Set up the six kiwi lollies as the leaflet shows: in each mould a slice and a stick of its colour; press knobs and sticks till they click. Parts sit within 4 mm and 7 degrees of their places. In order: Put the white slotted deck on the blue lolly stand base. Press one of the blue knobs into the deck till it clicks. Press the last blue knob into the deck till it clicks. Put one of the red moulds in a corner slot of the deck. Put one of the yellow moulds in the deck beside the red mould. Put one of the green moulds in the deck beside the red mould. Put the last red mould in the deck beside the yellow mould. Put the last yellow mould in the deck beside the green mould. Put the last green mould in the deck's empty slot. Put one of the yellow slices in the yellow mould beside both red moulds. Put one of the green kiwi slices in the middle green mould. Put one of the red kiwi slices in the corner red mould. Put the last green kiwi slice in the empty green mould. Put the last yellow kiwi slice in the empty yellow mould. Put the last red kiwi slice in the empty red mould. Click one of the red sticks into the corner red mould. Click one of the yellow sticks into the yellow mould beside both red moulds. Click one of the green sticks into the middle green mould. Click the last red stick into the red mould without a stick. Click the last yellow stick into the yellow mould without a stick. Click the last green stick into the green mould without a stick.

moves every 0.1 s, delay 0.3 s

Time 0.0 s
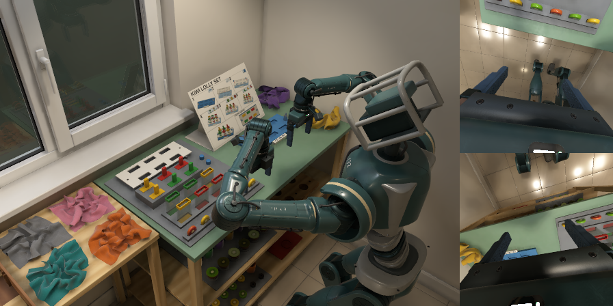C536 R571720572500600501432501427110e636679606 L527723509500600500568500573110e504687440

hold
B501500503
B504502510
B508504519
B511506529
B515508539
B518510548
B521511556
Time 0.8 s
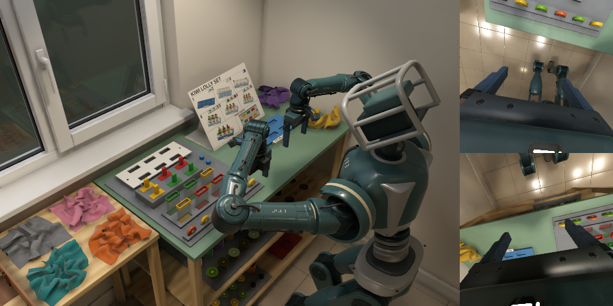C536 R566720571500600501434500425110e631680607 L523723506500600500565500576110e504687437

B524513563
B526515569
B528516573
B529516577
B530517580
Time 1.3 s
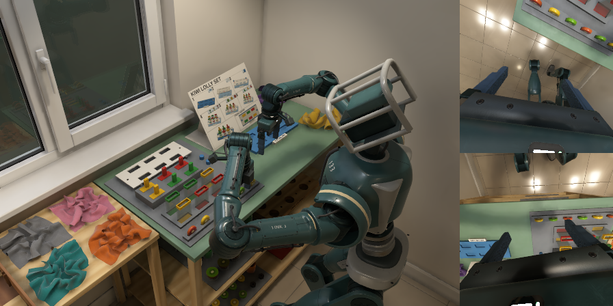C536 R538720559500600501451500413110e597680608 L509723487500600500548500587110e504687417

B530518582
B530518582
B530517581
B529517579
B528516575
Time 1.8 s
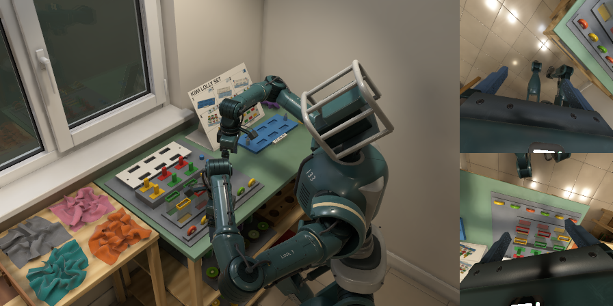C536 R502720532500600501478501402110e545679596 L495723455500600500521500598110e510687387

B526515570
B524513564
B522512558
B519510551
B516509542
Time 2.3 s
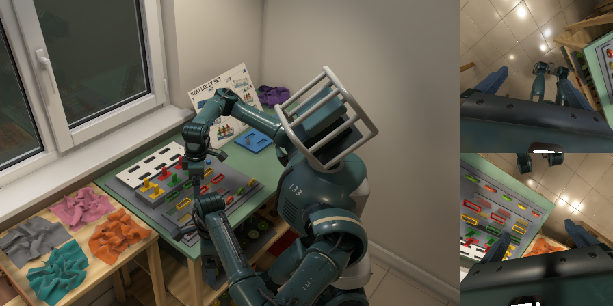C536 R477720498500600501506501400110e499679571 L492723422500600500493500600110e526687361

B513507533
B509504523
B505502513
hold
hold
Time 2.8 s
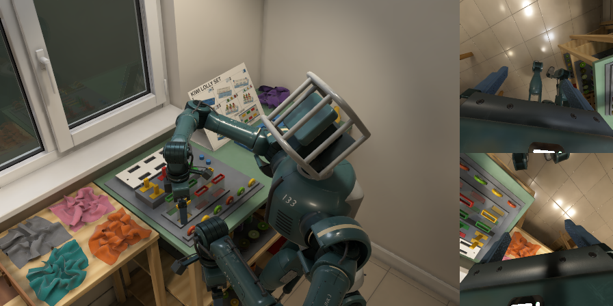C536 R467720475500600501523501403110e475679549 L494723403500600500477500597110e538687347

hold
hold
hold
R497502509500505500460
R494504518500510500460
R491507526500514500460
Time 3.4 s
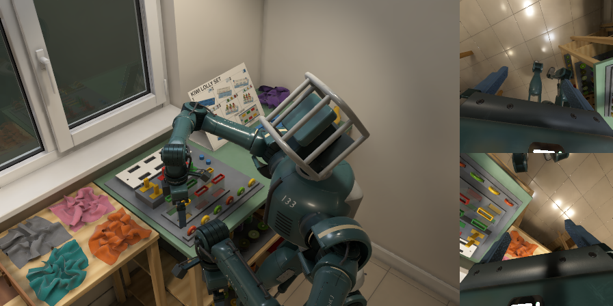C536 R466720473499600500524501403110e473679546 L494723402500600500475500597110e540687345

R489508531500517500464
R488508533500518500500
R488507533500518500500
R489508533500518500500
R489508533501519500500
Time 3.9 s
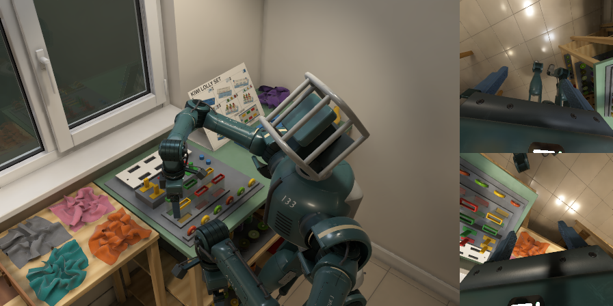C536 R463723484499600500504500400080e475682556 L494723402500600500475500597110e540687345

R488508533501519500500e514504523
R488508532500518500500
R488507533500518500500
R488508533500518500500
R488508533500518500500
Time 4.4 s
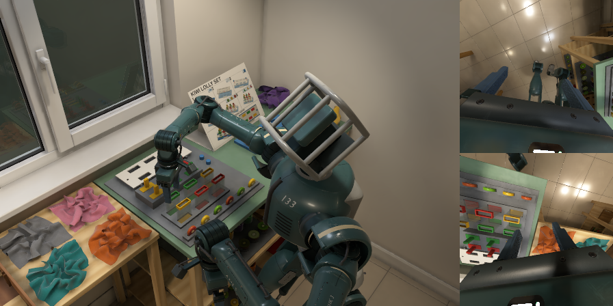C536 R456727501500600501470501405062e482686570 L494723402500600500475500597110e540687345

R489508533500518500500
R489508533501518500500
R488508533501518500500
R488508533500518500500
R489508532500518500500
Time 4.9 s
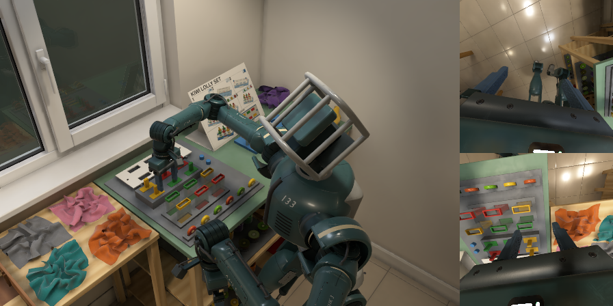C536 R450731519500600500440500420062e490690580 L494723402500600500475500597110e540687345

R488508532500518500500
R488508533500519500500
R489508533500519500500
R489507533501518501500e510500507
R488507533501518501500
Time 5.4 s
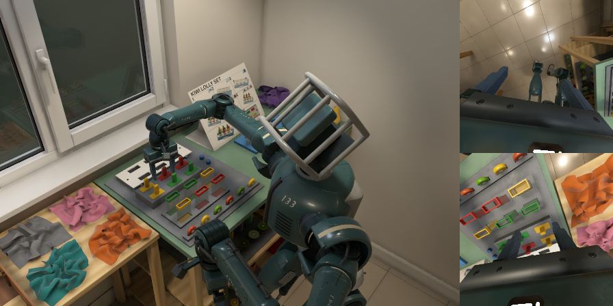C536 R444736536500600500417500444062e497693587 L494723402500600500475500597110e540687345

R488507533500518500500
R489509533500518500500
R489508533500518500500
R488508532500518500500
R488508532500518501500
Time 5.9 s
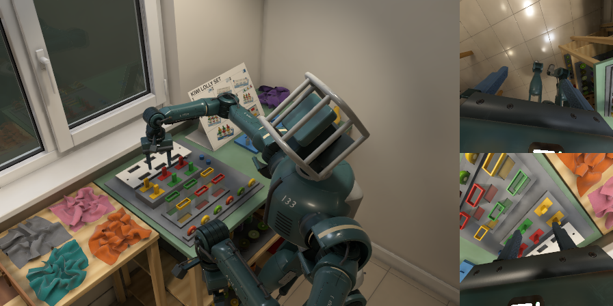C536 R438740554500600500403500476062e502695591 L494723402500600500475500597110e540687345

R489508533501518501500
R489507533501518500500
R490507529500518500500
R491507525500518500500
R491507525500517500500
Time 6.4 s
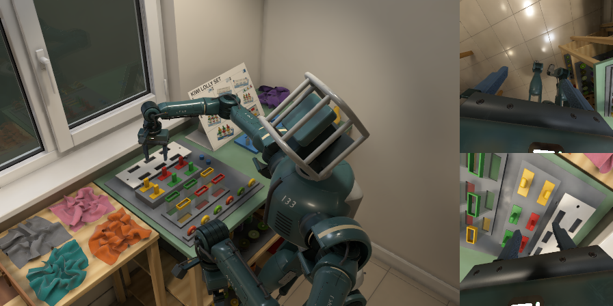C536 R432744572500600500400500510062e503696592 L494723402500600500475500597110e540687345

R490509527500517500500
R488514532501517501500
R487518537501517501500
R488518534500516500500
R491517526500515500500
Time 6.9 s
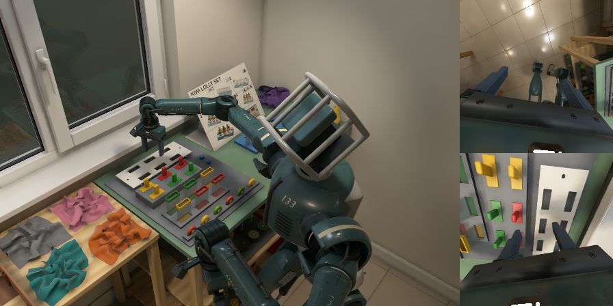C536 R426748587501600499409501541062e501697590 L494723402500600500475500597110e540687345

R494517516501509500500
R496516509501503501500
R498510504
hold
R500500500500500500500
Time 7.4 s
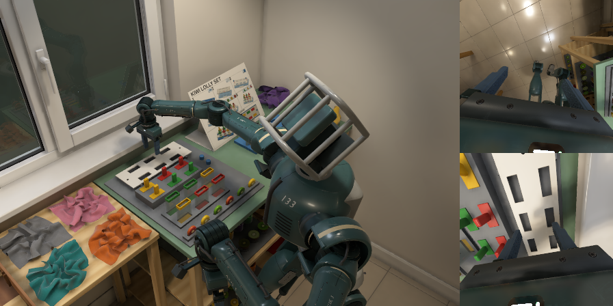C536 R421758602501600500423501564062e494700585 L494723402500600500475500597110e540687345

hold
hold
R502513500
R504526500500501500500e503504503
R505532500
R503530500
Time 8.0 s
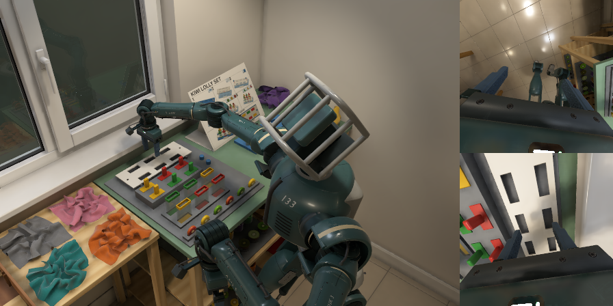C536 R421760603500600500423500564062e493701584 L494723402500600500475500597110e540687345

R502526500
R500519500
R500510500
hold
R500500500
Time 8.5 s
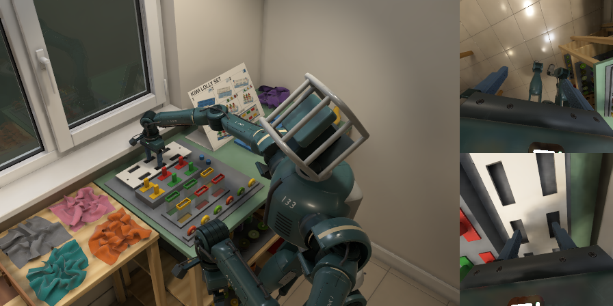C536 R423775603500600500424500565062e493705584 L494723402500600500475500597110e540687345

hold
R500500500500500500460
R500500500500500500460
R500500500500500500460
R500500500500500500460
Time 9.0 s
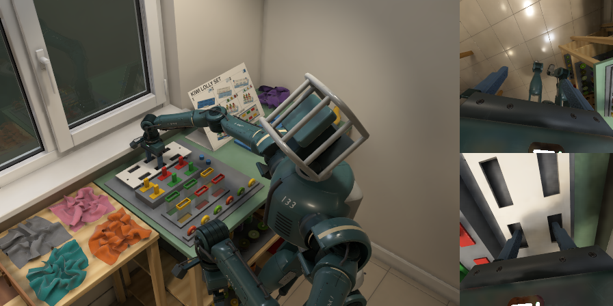C536 R422778603500600500424500565062e493706584 L494723402500600500475500597110e540687345

R500500500500500500490
R500500500500500500490
R500500500500500500490
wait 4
R501487500
R503474499
R512463496
R521459493
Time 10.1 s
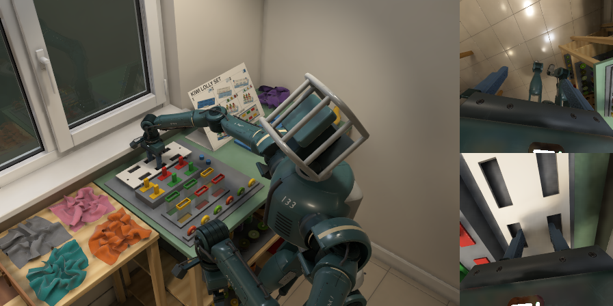C536 R423777603500600500424500565047e493706584 L494723402500600500475500597110e540687345

R530461491
R537468489
R544478487
R550485485
R552489485
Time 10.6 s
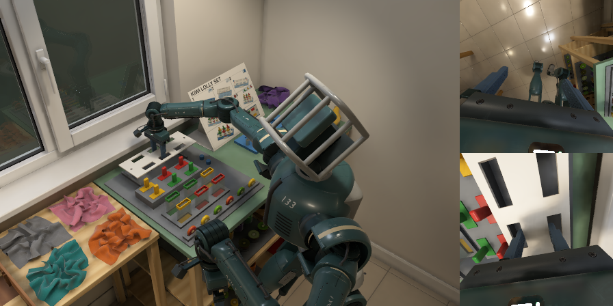C536 R431760600499600500424499565047e505700593 L494723402500600500475500597110e540687345

R551490488
R546492499
R543495511499501499500
R543499521
R545502528
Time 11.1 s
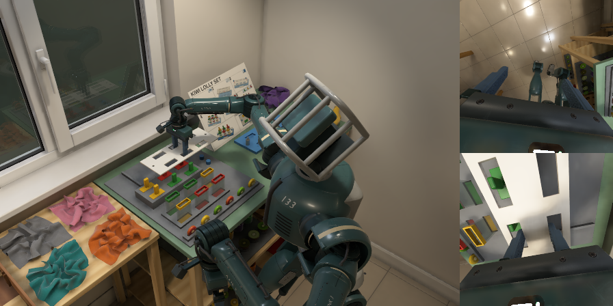C536 R456751593499600501424499565047e530702602 L494723402500600500475500597110e540687345

R546504530e546509496
R546505530
R545505530
R546505531e538504490
R546504530e537504488
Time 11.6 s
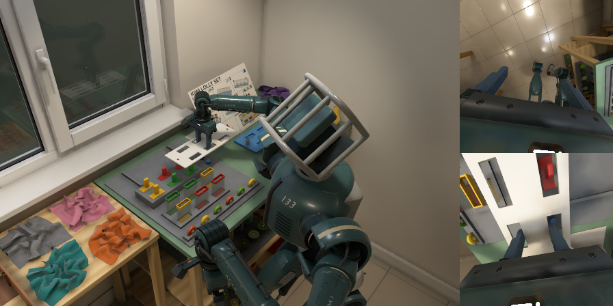C536 R480751604500600500425500566047e554705603 L494723402500600500475500597110e540687345

R546505530e534503487
R546505530e532501486
R546505530e528502486
R546504530501501500500e525502486
R545504530e520502488
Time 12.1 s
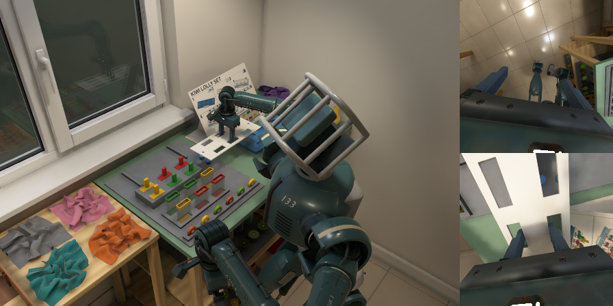C536 R504754620500600499424500566047e575708597 L494723402500600500475500597110e540687345

R545505530e516500490
R546505530e514498491
R546504530e511497493
R546504530e508500494
R546504530
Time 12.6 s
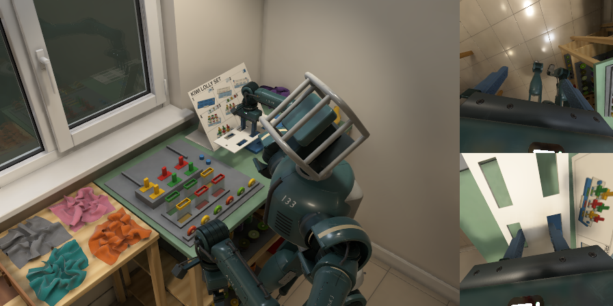C536 R529757636499600500425500566047e587709590 L494723402500600500475500597110e540687345

R545505530
R543506528
R537506525501501499500
R525509517
R512512508e496507503
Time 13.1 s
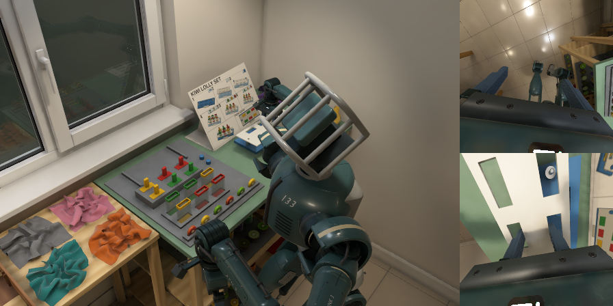C536 R554760652499600499425500566047e591708588 L494723402500600500475500597110e540687345

R503508503
R500502501
hold
hold
hold
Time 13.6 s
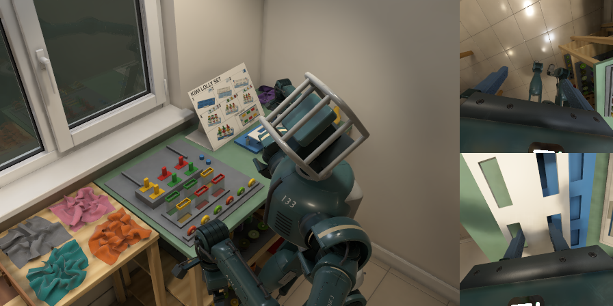C536 R565765660500600500425500567047e589709589 L494723402500600500475500597110e540687345

R488500507
R476500515
R470500519
R473501518500501500500
R482504512
R491508506
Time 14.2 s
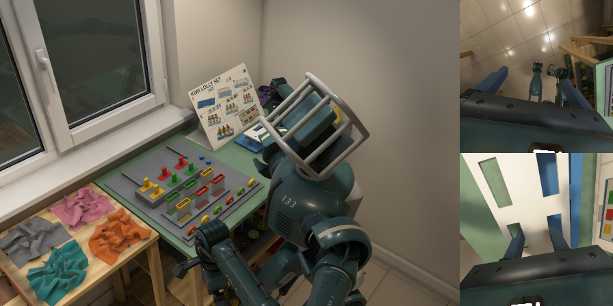C536 R559765664500600500425500567047e584709592 L494723402500600500475500597110e540687345

R497506502
hold
hold
hold
hold
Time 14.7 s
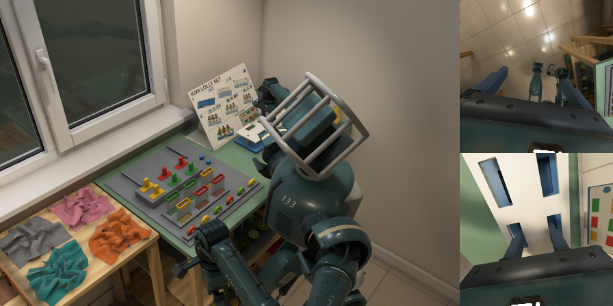C536 R552768669500600500426500567047e574709597 L494723402500600500475500597110e540687345

hold
R500499501
R500501501
R500503500
R500505500
R500505500
R500505500
R500505500
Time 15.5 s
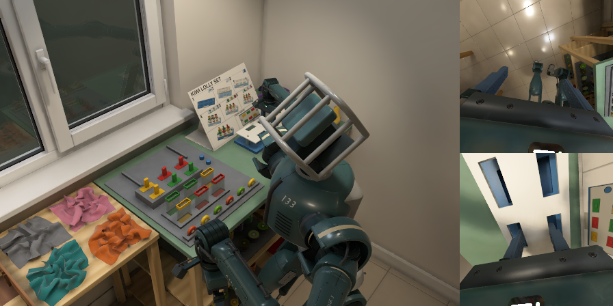C536 R552769669500600500426500567047e574709598 L494723402500600500475500597110e540687345

R500505500
R500504500
R500504500
R500505500
R500504500
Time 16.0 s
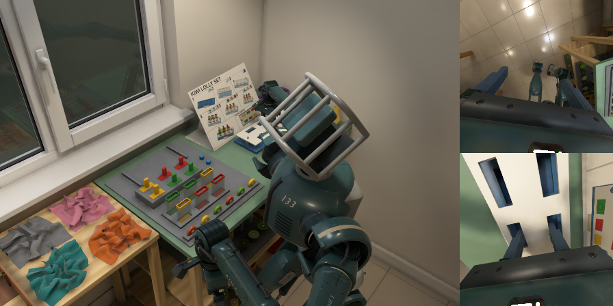C536 R552772669500600500426500567047e573711598 L494723402500600500475500597110e540687345

R500500500
hold
hold
hold
hold
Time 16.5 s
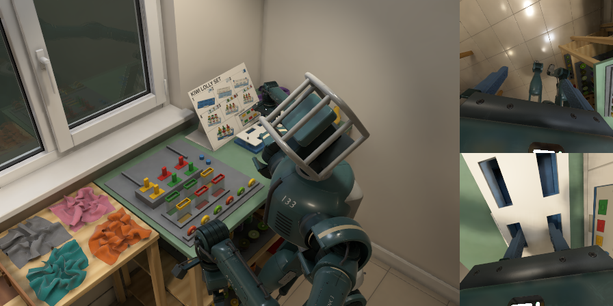C536 R552772669500600500426500567047e573711598 L494723402500600500475500597110e540687345

hold
R500500500500500500515
hold
hold
hold
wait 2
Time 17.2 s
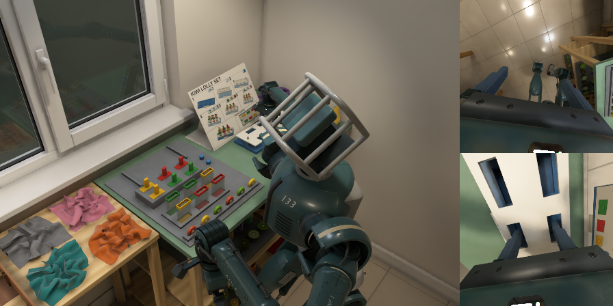C536 R552772669500600500426500567062e573711598 L494723402500600500475500597110e540687345

R500492500
R500484500
R500483500
R500488500
R500494500
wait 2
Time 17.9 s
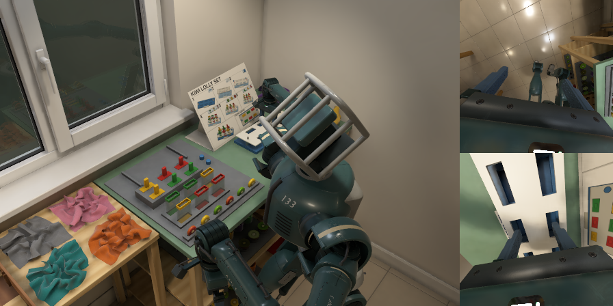C536 R552767669500600500426500567062e574708598 L494723402500600500475500597110e540687345

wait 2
R498500499 B499499499
R496500498500499500500 B498499499
R494501497 B497498498
R493500496 B495497498
R491500495 B494496497
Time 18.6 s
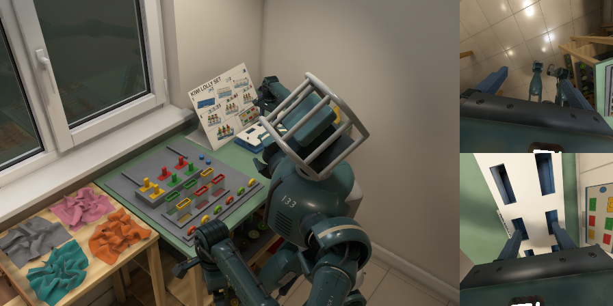C536 R552766669500600500426500567062e574708598 L494723402500600500476500597110e540687345

R490500494500499500500 B493496496
R488500493 B493496495
R486500492500499500500 B492495495
R484500491500499500500 B491494495
R483500491500499500500e501504499 B490494494
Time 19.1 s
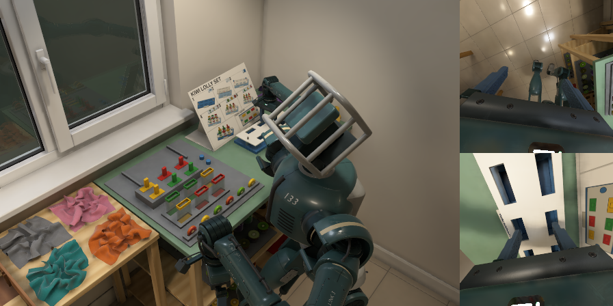C536 R552766669500600500426500567062e579708599 L496723405500600500477500597110e541687348

R482500490500498500500 B489494493
R481500489 B488493493
R480500489500499500500 B487492493
R479501489499499500500 B487492493
R478500488499498500500 B487492492
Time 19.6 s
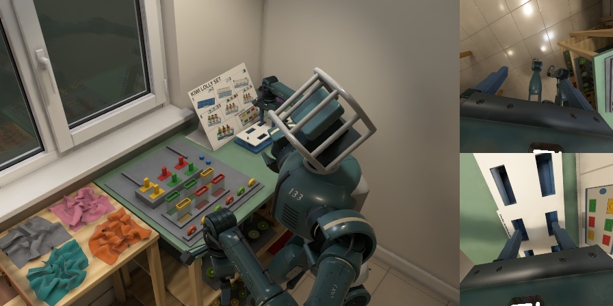C536 R552766669500600500426500567062e587709603 L499723411500600500479500598110e542687353

R477500487500498500500 B486492492
R476500487500498500500e497505500 B486491492
R476500487500498501500e495506502 B486491491
R476500487 B485491491
R476500486500498500500 B485491491
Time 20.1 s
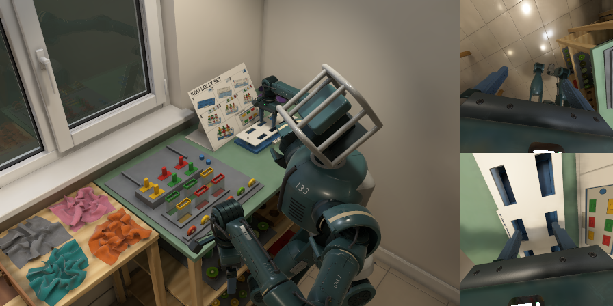C536 R551766669501600500426500567062e595708608 L503723419500600500482500598110e545687359

R476500486 B485491492
R476500486499498500500 B486491492
R476500487499498500500 B486492492
R477500487500498500500e493502503 B486492491
R478500487e493503503 B486492492
